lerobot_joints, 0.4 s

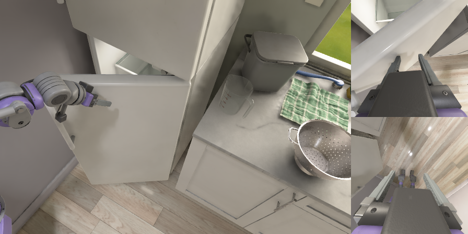R joints -20 28 57 -3 81 20, 506 1 1107, 0 0 -100, 0 -100 0, 80. L joints 42 -14 96 -7 48 23, 298 524 1027, 31 52 -79, 87 -50 1, 50. Torso joints 250. Camera 488 1 1685, 10 58 -81, 99 -1 11
{"right_j1.pos": -19.6, "right_j2.pos": 28.3, "right_j3.pos": 57.5, "right_j4.pos": -3.1, "right_j5.pos": 81.1, "right_j6.pos": 19.8, "right_grip.pos": 100, "left_j1.pos": 42.5, "left_j2.pos": -14.4, "left_j3.pos": 95.9, "left_j4.pos": -7.3, "left_j5.pos": 47.7, "left_j6.pos": 23.5, "left_grip.pos": 63, "t1.pos": 249.6}

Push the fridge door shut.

{"right_j1.pos": -19.6, "right_j2.pos": 28.3, "right_j3.pos": 57.5, "right_j4.pos": -3.2, "right_j5.pos": 81.2, "right_j6.pos": 19.9, "right_grip.pos": 100, "left_j1.pos": 52.6, "left_j2.pos": -6.3, "left_j3.pos": 99.0, "left_j4.pos": 0.8, "left_j5.pos": 46.1, "left_j6.pos": 10.7, "left_grip.pos": 63, "t1.pos": 249.6}
